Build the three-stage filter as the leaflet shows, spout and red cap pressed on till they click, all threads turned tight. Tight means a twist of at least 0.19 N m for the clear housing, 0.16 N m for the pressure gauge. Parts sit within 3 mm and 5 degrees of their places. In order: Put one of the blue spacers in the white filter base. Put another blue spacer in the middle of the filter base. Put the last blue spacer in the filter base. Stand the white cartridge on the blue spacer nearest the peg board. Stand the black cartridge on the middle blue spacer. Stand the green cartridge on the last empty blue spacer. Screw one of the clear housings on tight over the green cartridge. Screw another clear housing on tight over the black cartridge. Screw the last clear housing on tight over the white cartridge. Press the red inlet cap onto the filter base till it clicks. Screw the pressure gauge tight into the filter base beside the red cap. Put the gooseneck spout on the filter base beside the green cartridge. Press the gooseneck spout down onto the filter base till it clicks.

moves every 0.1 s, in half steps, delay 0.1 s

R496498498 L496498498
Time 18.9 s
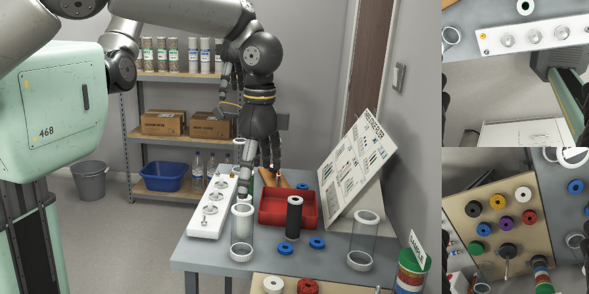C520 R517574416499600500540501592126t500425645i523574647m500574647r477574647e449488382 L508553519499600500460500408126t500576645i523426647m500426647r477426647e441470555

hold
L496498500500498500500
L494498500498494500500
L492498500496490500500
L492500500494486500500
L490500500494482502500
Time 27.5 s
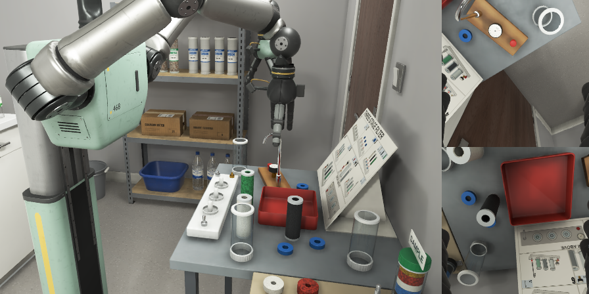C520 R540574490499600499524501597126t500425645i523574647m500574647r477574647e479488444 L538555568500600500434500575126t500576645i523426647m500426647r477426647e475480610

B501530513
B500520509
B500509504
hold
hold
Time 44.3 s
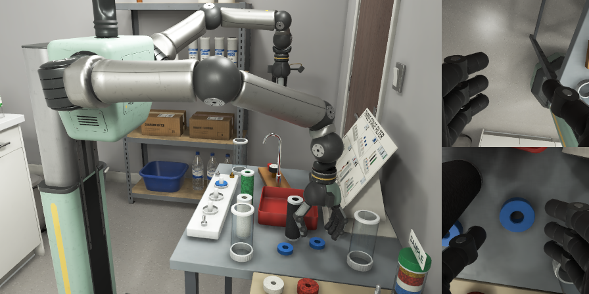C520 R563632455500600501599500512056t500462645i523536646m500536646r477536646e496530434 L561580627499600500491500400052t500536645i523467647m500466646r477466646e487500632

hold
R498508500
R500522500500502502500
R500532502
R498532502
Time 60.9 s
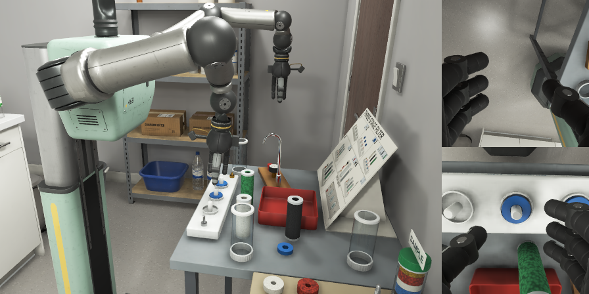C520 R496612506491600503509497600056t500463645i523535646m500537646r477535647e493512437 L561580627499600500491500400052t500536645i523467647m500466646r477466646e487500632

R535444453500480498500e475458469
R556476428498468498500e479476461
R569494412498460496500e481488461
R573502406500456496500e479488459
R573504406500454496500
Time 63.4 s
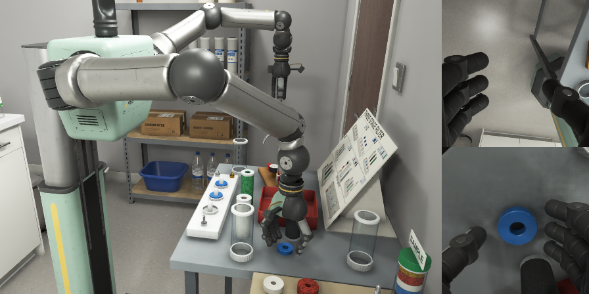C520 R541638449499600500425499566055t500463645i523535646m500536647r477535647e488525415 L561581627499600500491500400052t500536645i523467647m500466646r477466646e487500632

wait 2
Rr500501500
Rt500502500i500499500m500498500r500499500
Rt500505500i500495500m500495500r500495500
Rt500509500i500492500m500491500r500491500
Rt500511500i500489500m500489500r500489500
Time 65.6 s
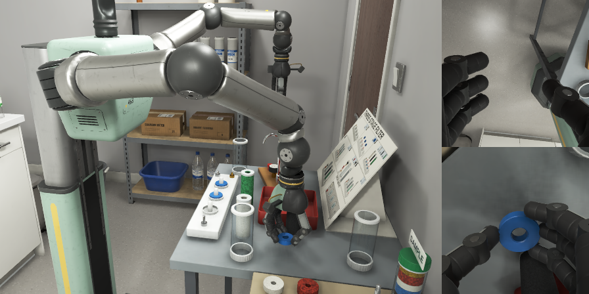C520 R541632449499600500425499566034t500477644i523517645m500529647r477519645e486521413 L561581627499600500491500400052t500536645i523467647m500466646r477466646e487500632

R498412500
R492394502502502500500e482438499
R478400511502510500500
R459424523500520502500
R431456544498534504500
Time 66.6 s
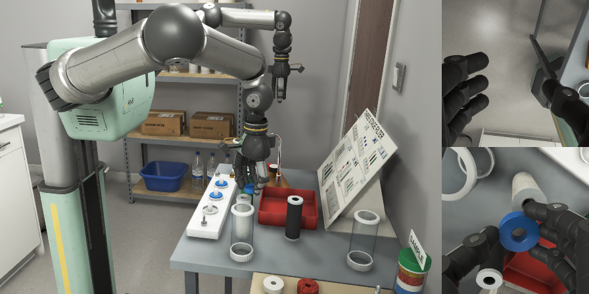C520 R517604467497600501462498593034t500477644i523517645m500529647r477519645e479506409 L561581627499600500491500400052t500536645i523467647m500466646r477466646e487500632

R400504569504554504500e515510518
R408518561504550504500e519516519
R435544542502536504500e527534521
R465568523502520504500e529548519
R484574509502508502500e524552513
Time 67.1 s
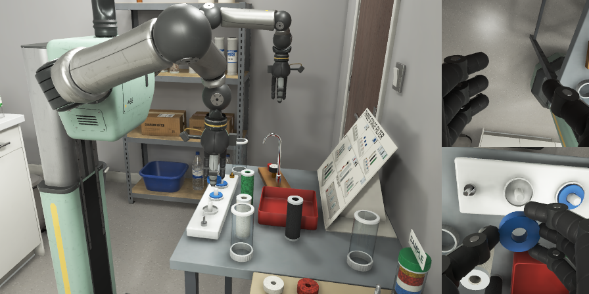C520 R493608484495600504506496600034t500477644i523517645m500529647r477519645e483508414 L561580627500600500491500400052t500536645i523467647m500466646r477466646e487500631

R496560500
R496534498t500512497i500499500m500482496r500496500
hold
hold
hold
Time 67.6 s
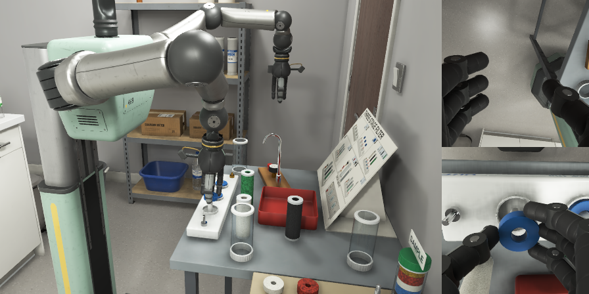C520 R491621485494600505510496599034t500476644i523516645m500529647r477519645e487517416 L561580627499600500491500400052t500536645i523467647m500466646r477466646e487500632

hold
R498504496t500511497m500486496r500498499
R496508496t500510497i500501500m500487497r500499499
R496510498
R496510498t500509498m500485496
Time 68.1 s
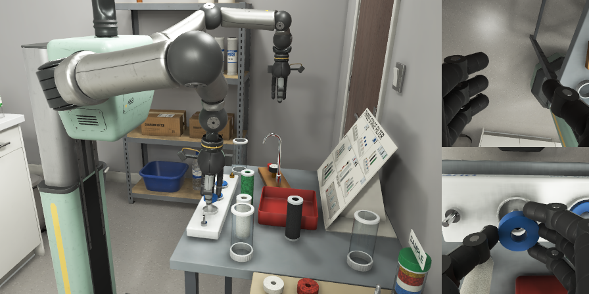C520 R491622485494600505510496599035t500476644i523516645m500528647r477519645e487518416 L561581627499600500491500400052t500536645i523467647m500466646r477466646e487500632

R496510498t500511497m500484496r500498500
R498508498t500512497i500499500m500483496r500497500
R498510500
R498510500m500485496
R498510498t500509497i500501500m500487497r500499499
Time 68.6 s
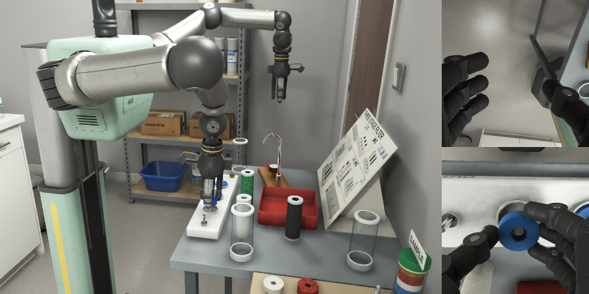C520 R491625485495600505510496599034t500476645i523517645m500528647r477519646e488520416 L561580627499600500491500400052t500536645i523467647m500466646r477466646e487500632

R498510498t500506499i500502501m500489498r500500499
R498510498t500504499i500503501m500490498r500501500
R498510498i500503501
R498508498t500504499r500501501
R498508498m500488497
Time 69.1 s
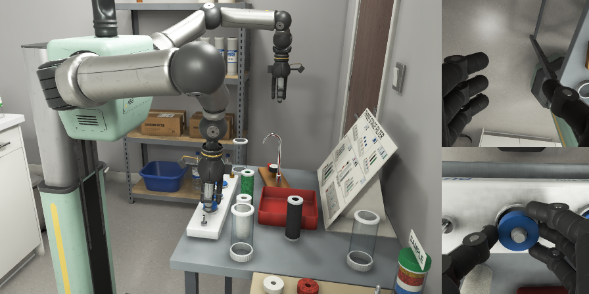C520 R491628485494600505510496599036t500475645i523519646m500529647r477520646e488522416 L561580627499600500491500400052t500536645i523467647m500466646r477466646e487500632

R498510498t500506499r500499500
R498510498t500506498i500499500
R498498498t500507498m500488497
hold
hold
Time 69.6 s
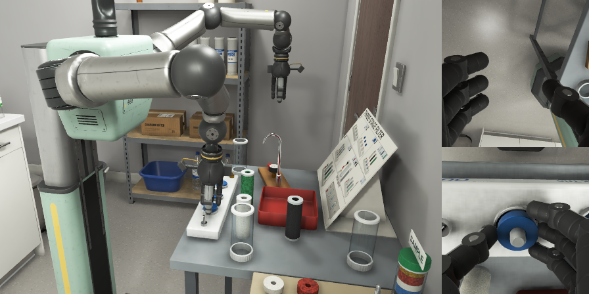C520 R491629485495600505510495599035t500475645i523519646m500528647r477519646e489523416 L561581627500600500491500400052t500536645i523467647m500466646r477466646e487500631

hold
hold
hold
Rt500505499m500492499
Rt500501500m500498500
Rt500499500m500501500r500501500
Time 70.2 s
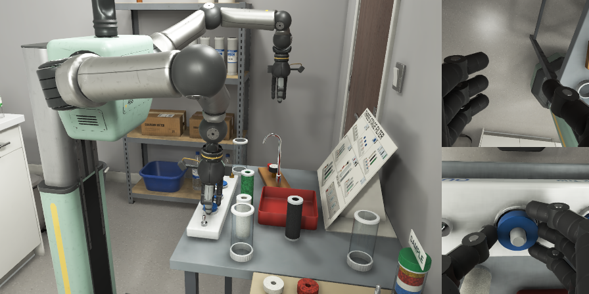C520 R491629485495600505510495599035t500475645i523519646m500528647r477519646e489523416 L561580627499600500491500400052t500536645i523467647m500466646r477466646e487500632

Ri500501500
Rt500499500i500502500m500501500r500502500
Rt500499500r500502500
Rt500496500i500505500m500503500r500504500
R496496498t500493499i500510500m500506499r500510500
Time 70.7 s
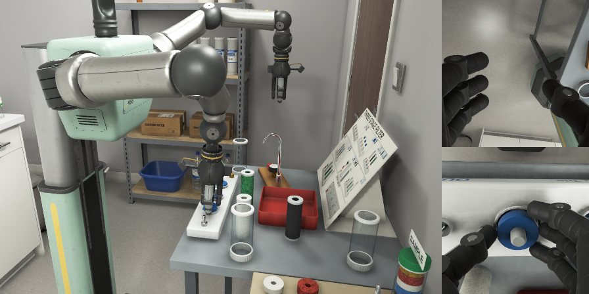C520 R491629485495600505510496599039t500473646i523520646m500530647r477521646e489523417 L561580627499600500491500400052t500536645i523467647m500466646r477466646e487500632

R498478496t500491499i500513500m500509499r500513500
R502458494500502500500t500490500i500514501m500510500r500513501
R516436485500514498500t500493500m500506500
R531424473500528498500m500502500
R553424456500542496500i500502500m500499500r500502500
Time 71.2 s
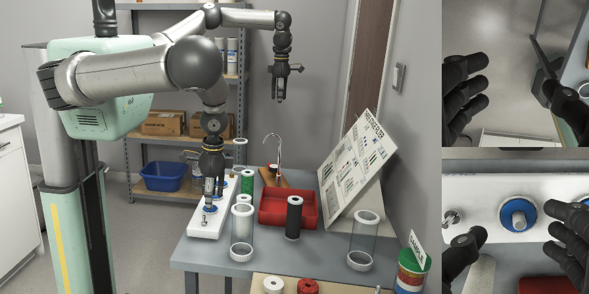C520 R493621484495600505514496599060t500462645i523536647m500540647r477536647e486518414 L561581627499600500491500400052t500536645i523467647m500466646r477466646e487500632

R566436444500554496500m500498500e463464459
R572450442500558496500m500498500e469476467
R568462446500554496500e477486477
R551482458500540496500
R529500475498524498500
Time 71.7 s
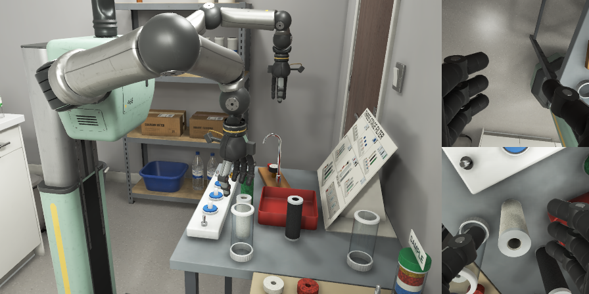C520 R510606470501600506557495582060t500461645i523538647m500539647r477538647e477510404 L561580627499600500491500400052t500536645i523467647m500466646r477466646e487500632

R512504488498512498500
hold
R498500498
hold
R496502498
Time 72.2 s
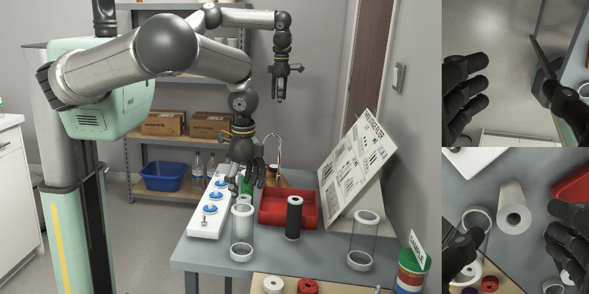C520 R515606467503600505566494575060t500461645i523538647m500539647r477538647e476510403 L561580627500600500491500400052t500536645i523467647m500466646r477466646e487500632

R496510498
R498522498
R498530498
R498532498
R498530498500500500500
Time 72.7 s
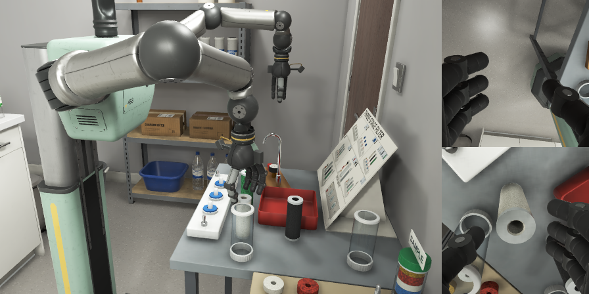C520 R514611467503600504566495575060t500461645i523538647m500539647r477538647e478513403 L561581627499600500491500400052t500536645i523467647m500466646r477466646e487500632

R498526498
R496516498
hold
hold
hold
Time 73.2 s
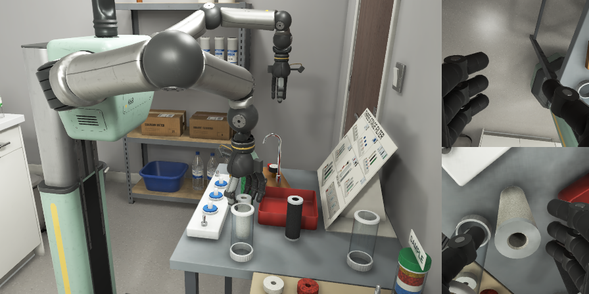C520 R514616467503600504566495575060t500461645i523538647m500539647r477538647e479517404 L561580627499600500491500400052t500536645i523467647m500466646r477466646e487500632

Rt500504500i500496500m500496500r500496500
Rt500507500i500493500m500493500r500493500
Rt500510500i500490500m500490500r500490500
Rt500511500i500489500m500489500r500489500
Rt500512500i500488500m500488500r500488500
Rt500503499i500498499m500498499r500498499
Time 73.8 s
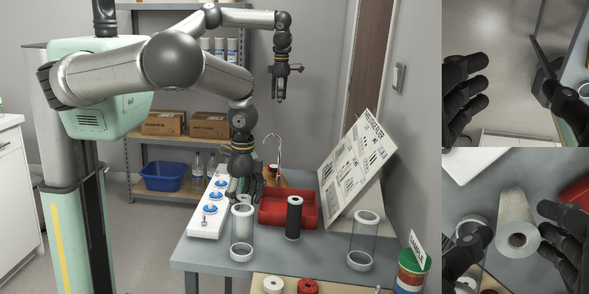C520 R514616467503600504566495575039t500471645i523527647m500528647r477527647e479517404 L561581627499600500491500400052t500536645i523467647m500466646r477466646e487500632

Rt500507498i500497499m500496499r500497499
Rt500512496i500496498m500492497r500496498
Rt500515495i500494498m500490497r500493498
Rt500513496m500489497r500495499
R498490498t500512496i500495499m500485496r500495499
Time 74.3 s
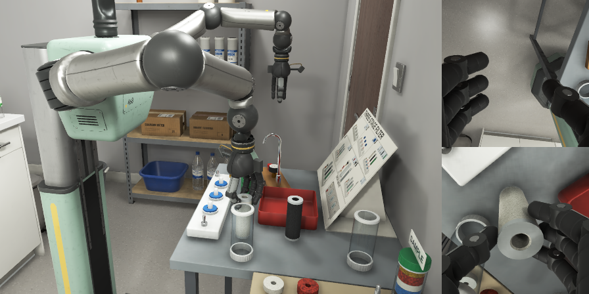C520 R514616467503600504566495575034t500477644i523519645m500529647r477519645e479517404 L561581627499600500491500400052t500536645i523467647m500466646r477466646e487500632

R498474498m500483496
R498460498t500512497m500482496
R498456500i500498500e492472500
R498466500t500513496r500497499e494476502
hold
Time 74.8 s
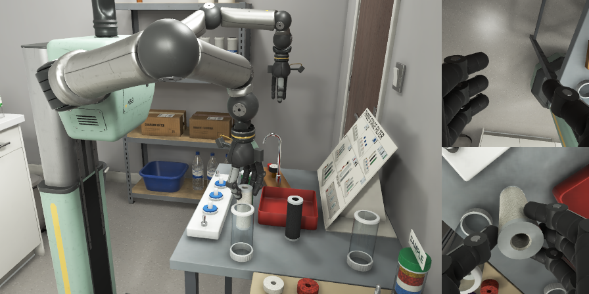C520 R515608467503600504566495575034t500477644i523517645m500529647r477517645e477512403 L561580627499600500491500400052t500536645i523467647m500466646r477466646e487500632

hold
hold
hold
R492478504500498500500
R484460515500496500500e494464512
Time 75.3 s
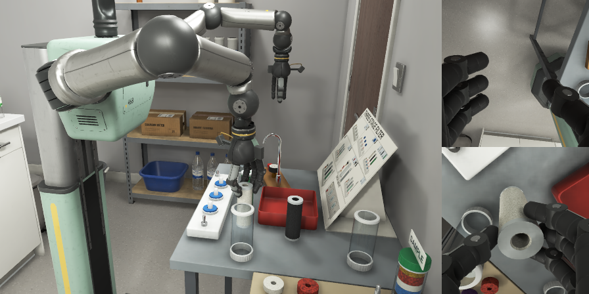C520 R514606467503600504566495575034t500477644i523517645m500529647r477517645e477510403 L561581627499600500491500400052t500536645i523467647m500466646r477466646e487500632

R467454539502490500500e497448526
R450458566502484500500e507456538
R445470586500482500500e524474553
R449478598500482500500e534482569
R463482605502480500500e537484581
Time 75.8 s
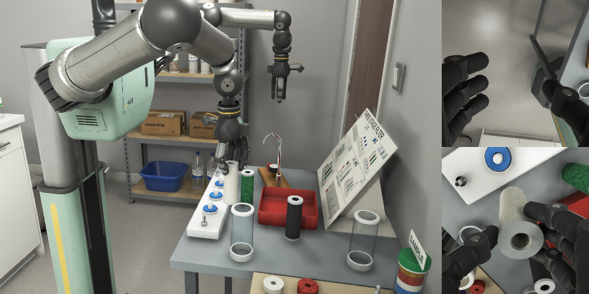C520 R504597483503600505556494582034t500477644i523517645m500529647r477517645e478501411 L561580627500600500491500400052t500536645i523467647m500466646r477466646e487500632

R474482611502480500500e537486589
R482482611502482500500e533488595
R488484612502480500500e527490599
R489494606502480500500e521498597
R491506598502480500500e519508591
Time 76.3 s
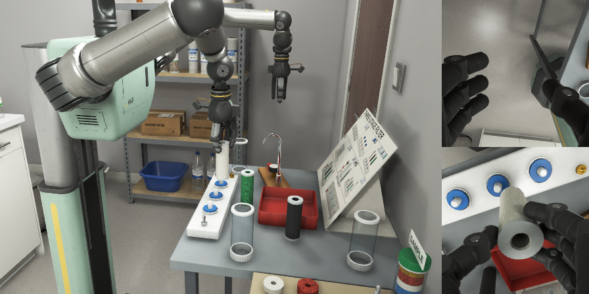C520 R500593514501600506540494591034t500477644i523517645m500529647r477517645e487497436 L561581627499600500491500400052t500536645i523467647m500466646r477466646e487500632

R494520566504484500500e514514564
R495528536504488498500e511518540
R498520510
hold
R498498496500500500500
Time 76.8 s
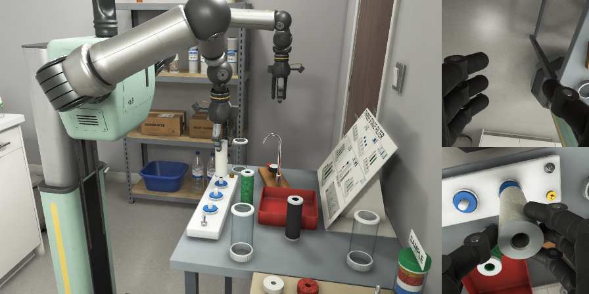C520 R499598527501600508530492595034t500477644i523517645m500529647r477517645e491499451 L561581627499600500491500400052t500536645i523467647m500466646r477466646e487500631

R496498498
Rt500513496i500497499m500482495
R498504498
R498508496
R496510496
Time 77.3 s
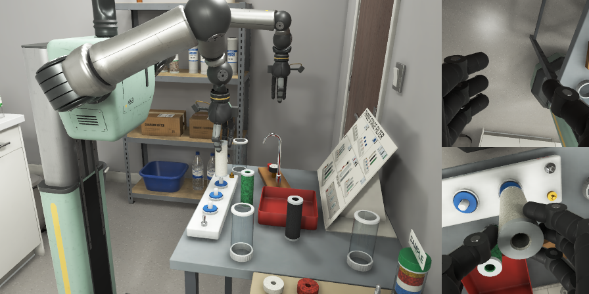C520 R499598527501600508530492595034t500477644i523516645m500528647r477517645e491500452 L561581627500600500491500400052t500536645i523467647m500466646r477466646e487500632

R496510496
R498510498
R498508500
R498508498
R498510498
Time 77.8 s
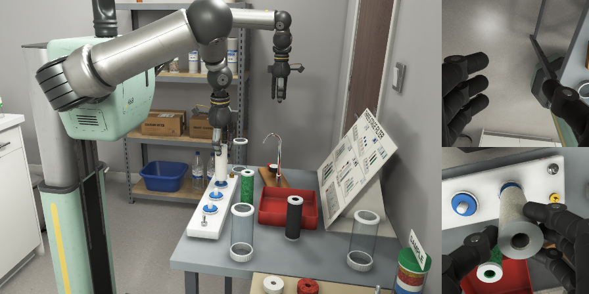C520 R499601527501600508530492595034t500477644i523516645m500528647r477517645e492502452 L561581627499600500491500400052t500536645i523467647m500466646r477466646e487500631

R498510498
R498510498
R498510498
R496510498
R496510498
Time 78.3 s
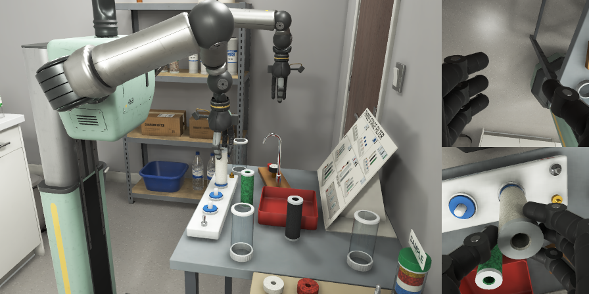C520 R499605527501600508530492595034t500477644i523516645m500528647r477517645e493504452 L561580627499600500491500400052t500536645i523467647m500466646r477466646e487500632

R498508498
R498498498
hold
hold
hold
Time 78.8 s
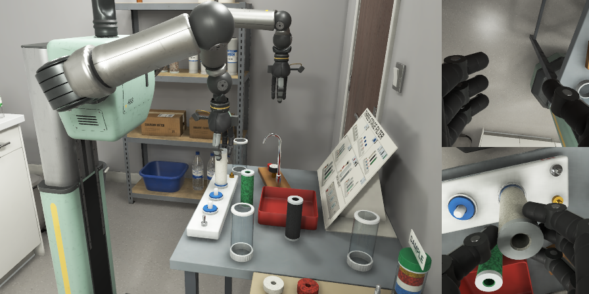C520 R499605527501600508530492595033t500477644i523516644m500528647r477517644e493504452 L561581627499600500491500400052t500536645i523467647m500466646r477466646e487500631

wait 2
Rt500508498i500499500m500488498r500498500
Rt500502500i500499500m500497500r500499500
R498498498500498500500t500499500i500501500m500501500r500501500
hold
Rt500499500i500501500r500501500
Ri500502500m500501500r500502500
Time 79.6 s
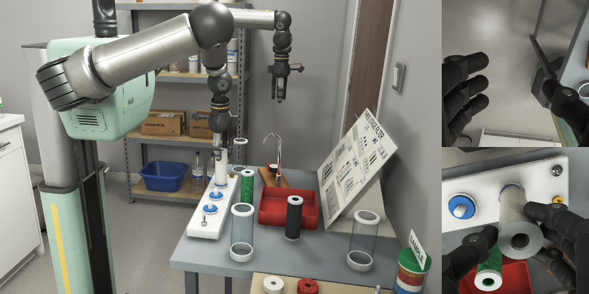C520 R499605527501600508529492595037t500475645i523517645m500530647r477518645e493504452 L561581627499600500491500400052t500536645i523467647m500466646r477466646e487500631

Rt500496500i500505500m500503500r500504500
R496496498t500491500i500514501m500507499r500512501
R496478498t500489500i500516501m500509499r500515501
R502460494500502500500t500488500i500515501m500509499r500515501
R517456473t500492500i500510501m500505500r500510501
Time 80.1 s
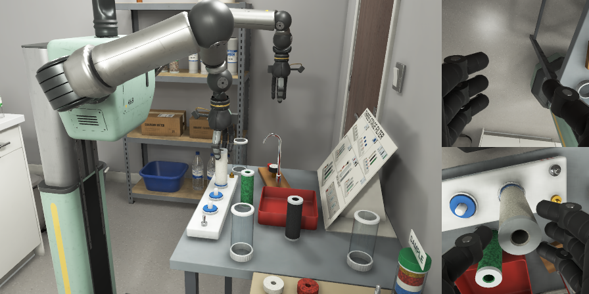C520 R499602527501600508529492595053t500467645i523530646m500538647r477530646e493503452 L561581627499600500491500400052t500536645i523467647m500466646r477466646e487500631

R534464451m500501500
R556480426m500499500
R569494410m500498500e488496438
R575504404498500500500m500498500e488500442
R575508404m500498500e488504450
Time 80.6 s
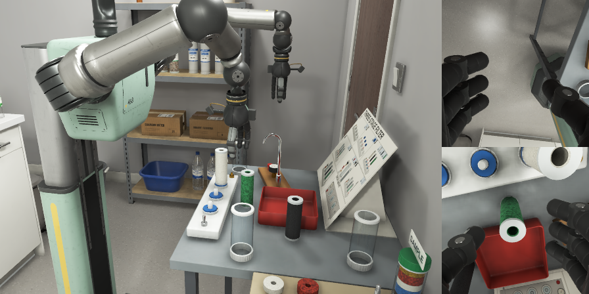C520 R513596509501600508530492595061t500461645i523538646m500540646r477537647e489499438 L561580627499600500491500400052t500536645i523467647m500466646r477466646e487500631

R575510402498500500500
R573510404
R573512404498500500500
R575514402
R575518404e502512490
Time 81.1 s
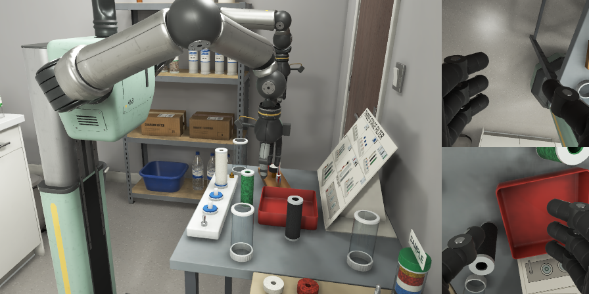C520 R534600483500600506530494595060t500461645i523538646m500538647r477537647e486502426 L561580627500600500491500400052t500536645i523467647m500466646r477466646e487500632

R569522410498500500500
R552522432
R533524455
R513514478
hold
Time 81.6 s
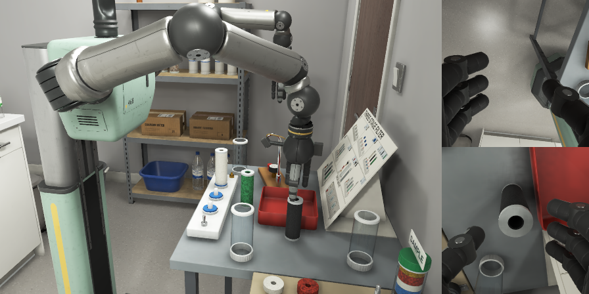C520 R548606464499600506530495595060t500461645i523538646m500538647r477537647e487506424 L561581627499600500491500400052t500536645i523467647m500466646r477466646e487500632

hold
hold
hold
hold
R500510500500500498500
R500522502
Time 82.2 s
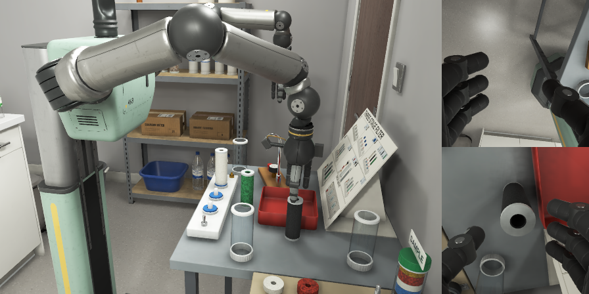C520 R548606464500600506530495595060t500461645i523538646m500538647r477537647e487506423 L561581627499600500491500400052t500536645i523467647m500466646r477466646e487500632

R498530502
R498530500
R498530498
R498526498
hold
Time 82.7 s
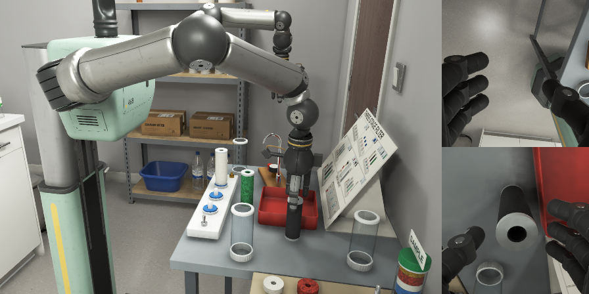C520 R549614465500600505530495595060t500461645i523538646m500538647r477537647e489511424 L561581627499600500491500400052t500536645i523467647m500466646r477466646e487500632

R498504498
R498498498
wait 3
Rt500503500i500497500m500497500r500497500
Rt500507500i500493500m500493500r500493500
Rt500510500i500490500m500490500r500490500
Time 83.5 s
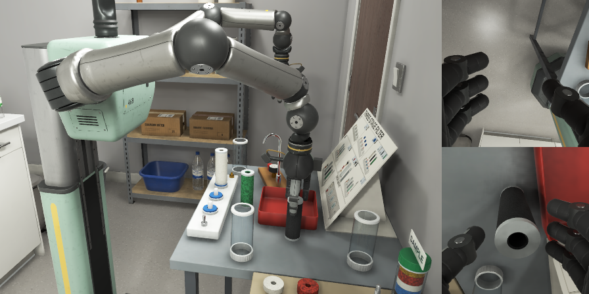C520 R549616465501600505530495595059t500461645i523537646m500538647r477537647e489512424 L561580627499600500491500400052t500536645i523467647m500466646r477466646e487500632

Rt500512500i500489500m500489500r500489500
Rt500512500i500488500m500488500r500488500
Rt500502500i500499500m500499500r500499500
Rt500506498i500498499m500497499r500497499
Rt500512496i500496498m500493498r500496498
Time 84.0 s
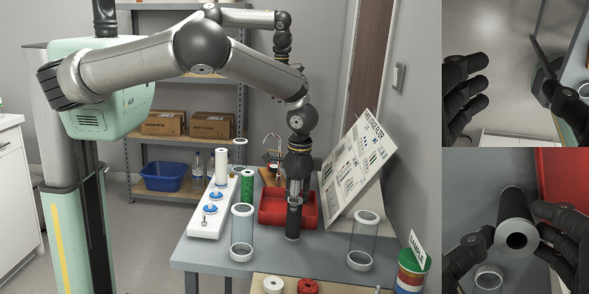C520 R549616465501600505530495595036t500473645i523524647m500527647r477523647e489512424 L561580627499600500491500400052t500536645i523467647m500466646r477466646e487500632

Rt500515495i500493498m500490497r500493498
Rt500513496
R496488498t500512496i500495499m500486496r500495499
R496472498t500511497m500484497
R498460500i500497500m500482496r500496499
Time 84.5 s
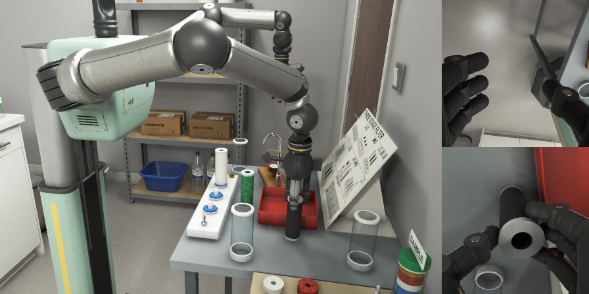C520 R549615465501600505530495595033t500478643i523518645m500529647r477518645e489512423 L561581627499600500491500400052t500536645i523467647m500466646r477466646e487500632

R498458500t500512497e494474508
R496466498t500513496
hold
R498496498
hold
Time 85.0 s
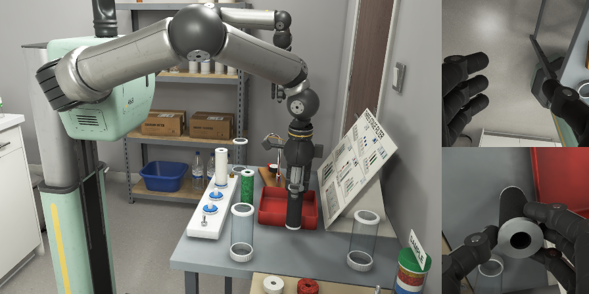C520 R548607465501600505530495595033t500477644i523517645m500528647r477516644e487506424 L561580627500600500491500400052t500536645i523467647m500466646r477466646e487500632

hold
R492478502
R482458511
R457448529
R432452548
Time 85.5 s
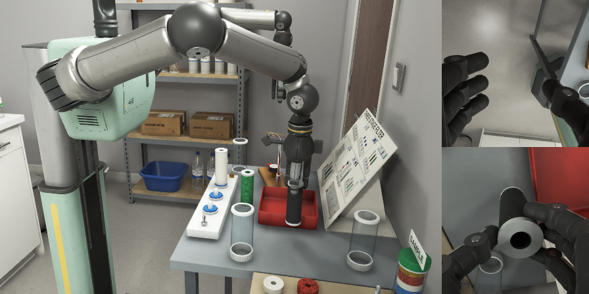C520 R548603466501600505530495595033t500477644i523517645m500528647r477516644e486504423 L561581627499600500491500400052t500536645i523467647m500466646r477466646e487500632

R414466559502500500500i500497499m500482495r500498500
R410482563e490484494
R406496565e496490504
R406500567502500500500e502496510
R406502569e509500516
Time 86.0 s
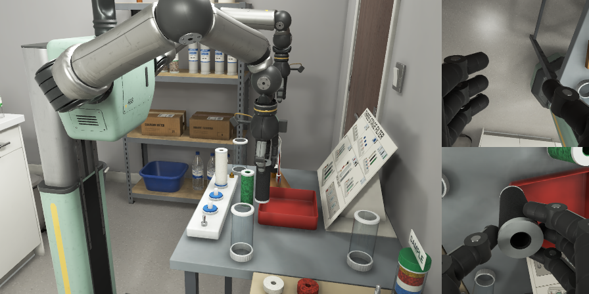C520 R526596482501600506530494595033t500477644i523516645m500528647r477516645e482498421 L561580627500600500491500400052t500536645i523467647m500466646r477466646e487500632

R406504569e513500526
R408504567502500502500e513500534
R412502563e513500536
R428502550e515504534
R451502534502500500500e511502526
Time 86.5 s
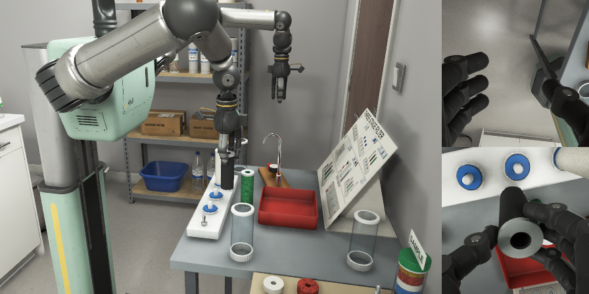C520 R502597501501600507530493595033t500477644i523516645m500528647r477516645e485498428 L561581627499600500491500400052t500536645i523467647m500466646r477466646e487500631

R474500515e504500512
Re502502502
R498498498
hold
hold
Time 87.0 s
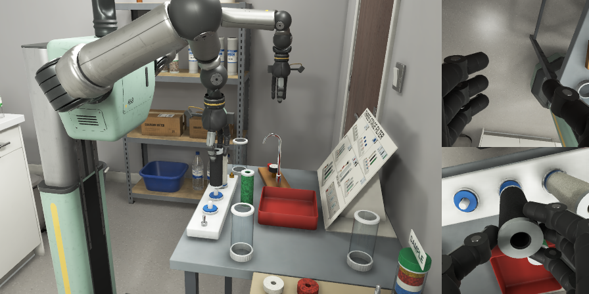C520 R495597506501600508530492595033t500477644i523516645m500528647r477516645e486498431 L561580627499600500491500400052t500536645i523467647m500466646r477466646e487500631

R498502498
R498508496
R496510496
R496510496
R498508498
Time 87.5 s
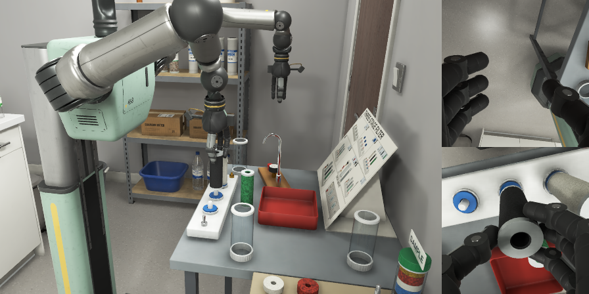C520 R495599506501600508530492595033t500477644i523516645m500528647r477516645e487499431 L561581627499600500491500400052t500536645i523467647m500466646r477466646e487500632

R498508498
R498510498
R498510498
R498510498
R496510498
